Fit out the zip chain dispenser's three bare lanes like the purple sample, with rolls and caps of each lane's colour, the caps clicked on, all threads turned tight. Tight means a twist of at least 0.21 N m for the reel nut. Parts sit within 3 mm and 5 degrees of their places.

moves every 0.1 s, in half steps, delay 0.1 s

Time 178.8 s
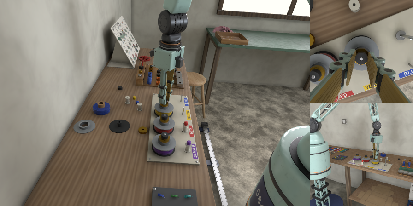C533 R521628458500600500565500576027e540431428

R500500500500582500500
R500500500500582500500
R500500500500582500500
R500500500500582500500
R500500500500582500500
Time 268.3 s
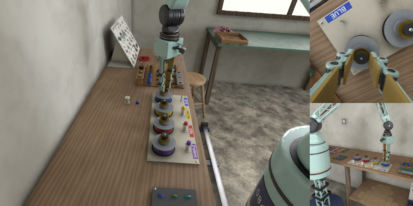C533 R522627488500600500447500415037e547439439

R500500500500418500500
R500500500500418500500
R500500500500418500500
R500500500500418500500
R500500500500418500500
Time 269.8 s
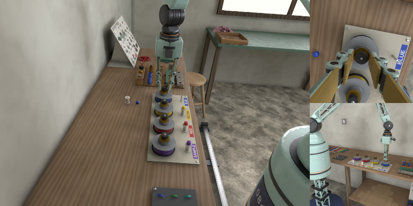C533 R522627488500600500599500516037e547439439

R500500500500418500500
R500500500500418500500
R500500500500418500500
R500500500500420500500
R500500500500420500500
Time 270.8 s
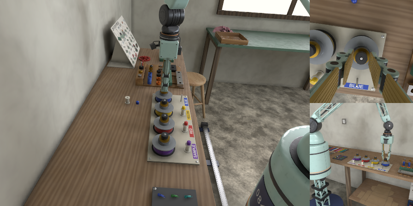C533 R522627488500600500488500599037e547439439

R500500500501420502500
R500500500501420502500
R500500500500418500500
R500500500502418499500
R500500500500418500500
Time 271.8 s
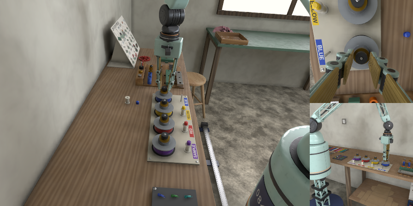C533 R522627489500600500403500522037e547439439

hold
hold
hold
hold
hold
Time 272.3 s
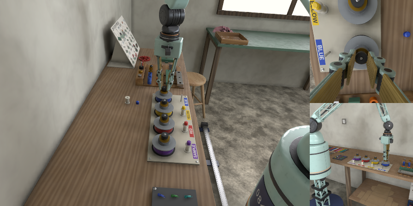C533 R522627489500600500403500524027e547439439

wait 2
R500500500500534500500
R500500500500568500500
R500500500500580500500
R500500500500580500500
R500500500500582500500
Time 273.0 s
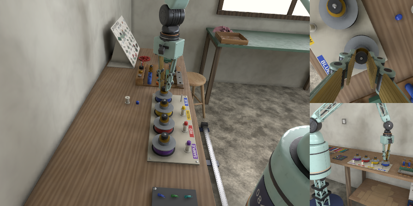C533 R522627488500600500429500570027e547439439

R500500500500582500500
R500500500500582500500
R498500501500582500500
R498500501500582500500
R498500501500582500500
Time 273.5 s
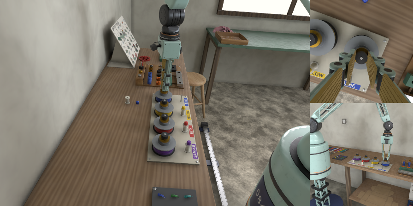C533 R522627488500600500498500600027e547439439

R500500500500582500500
R500500500500582500500
R500500500500582500500
R500500500500580500500
R500500500500582500500
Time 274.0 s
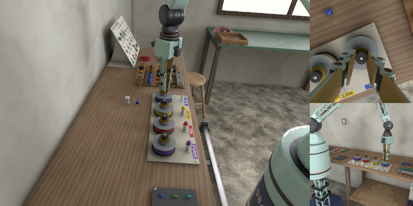C533 R522627488500600500567500574026e547439439

R500500500500582500500
R500500500500582500500
R500500500500580500500
R500500500500582500500
R500500500500582500500
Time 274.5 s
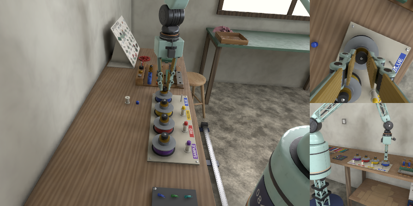C533 R522627488500600500600500507026e547439439

R500500500500582500500
R500500500500582500500
R500500500500582500500
R500500500500582500500
R500500500500582500500
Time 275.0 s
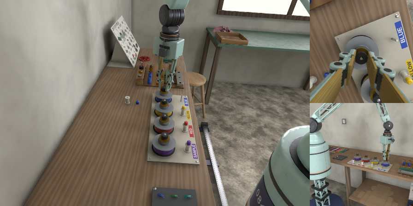C533 R522627488500600500577500436026e547439439

R500500500500580500500
R500500500500582500500
R500500500500582500500
R500500500500582500500
R500500500500582500500
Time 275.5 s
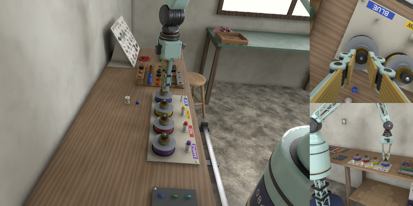C533 R522627488500600500511500401026e547439439

R500500500500582500500
R500500500500582500500
R500500500500582500500
R500500500500582500500
R500500500500578500510
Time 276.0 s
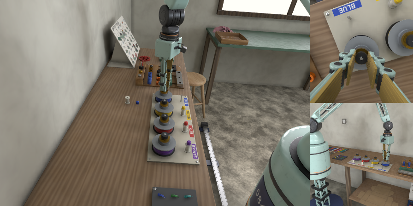C533 R522627488500600500440500420026e547439439

R500500500498550501500
R500500500498520501500
hold
R500500500500496500500
R500500500502468499500
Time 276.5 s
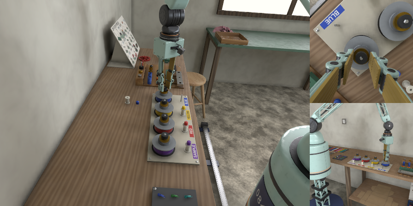C533 R522627488500600500423500436037e547439439

R500500500500436500500
R500500500500420500500
R501500502500418500500
R500500500500418500500
R500500500500418500500
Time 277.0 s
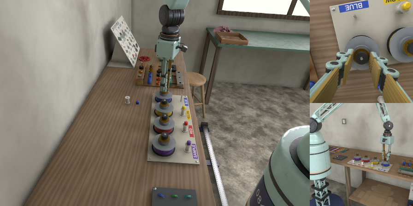C533 R522627488500600500481500402037e547439439

R500500500500418500500
R500500500500418500500
R500500500500418500500
R500500500500418500500
R500500500500418500500
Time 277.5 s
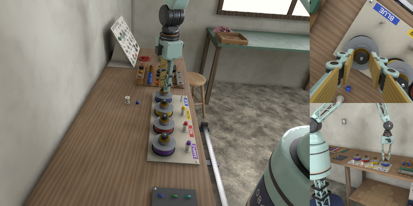C533 R522628488500600500554500416037e547439439

R500500500500418500500
R500500500500420500500
R500500500500420500500
R500500500500418500500
R500500500500418500500
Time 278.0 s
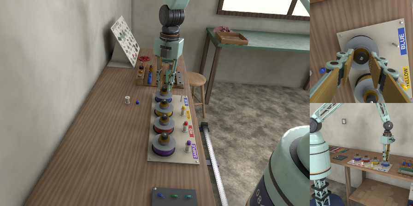C533 R522628488500600500597500477037e547439439

R500500500500418500500
R500500500500418500500
R500500500500418500500
R500500500500420500500
R500500500500420500500
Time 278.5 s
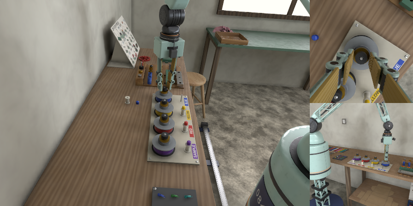C533 R522627488500600500586500550037e547439439

R498500501500418500500
R500500500500418500500
R500500500500418500500
R500500500500418500500
R500500500500418500500
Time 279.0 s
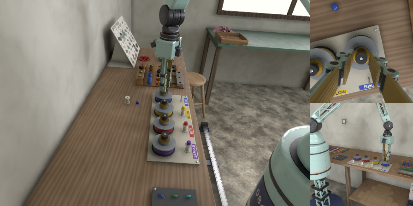C533 R522627489500600500528500596037e547439439

R500500500500418500500
R500500500500420500500
R500500500500420500500
R500500500500418500500
R500500500500418500500
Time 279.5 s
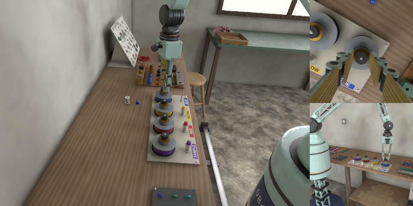C533 R522627489500600500454500589037e547439439

R500500500500418500500
R500500500500418500500
R500500500501418502500
R500500500501422502500
R500500500500446500500
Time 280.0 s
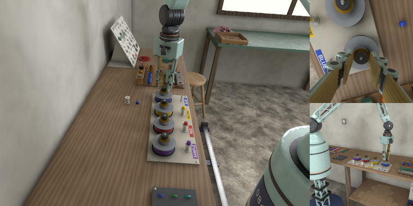C533 R522628488500600500406500533037e547439439

R500500500
R500500500500496500500
R500500500500500500482
R500500500
hold
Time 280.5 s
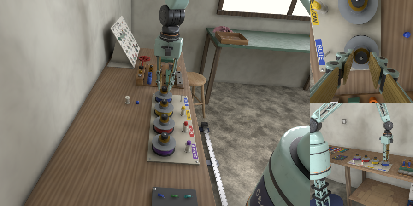C533 R522628489500600500403500523035e547439439

hold
hold
hold
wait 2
R500500500500534500500
R500500500500568500500
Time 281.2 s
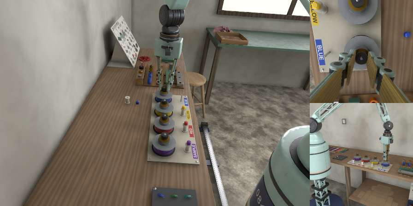C533 R522628488500600500405500532027e547439439

R500500500500582500500
R500500500500582500500
R500500500500582500500
R500500500500582500500
R500500500500582500500
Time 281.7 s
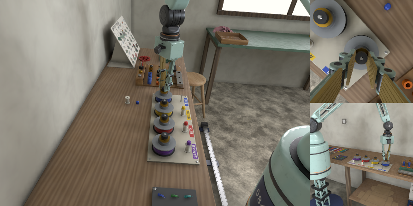C533 R522628488500600500454500589027e547439439

R498500501500582500500
R498500501500582500500
R498500501500582500500
R500500500498582501500
R500500500498582501500
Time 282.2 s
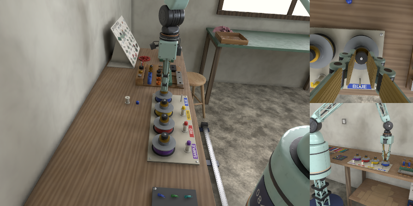C533 R522628488500600500528500596027e547439439

R500500500500582500500
R500500500500580500500
R498500501500580500500
R500500500500582500500
R500500500500582500500
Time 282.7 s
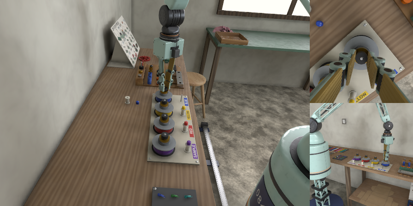C533 R522628488500600500586500550027e546439439

R500500500501582502500
R500500500500582500500
R500500500500582500500
R500500500498582501500
R500500500501582502500
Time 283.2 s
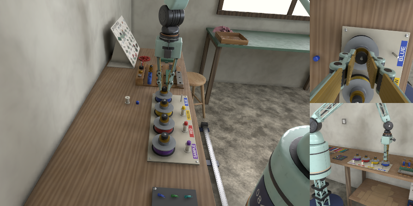C533 R522628488500600500597500477027e547439439

R500500500500582500500
R500500500500582500500
R500500500500582500500
R500500500500582500500
R500500500500582500500
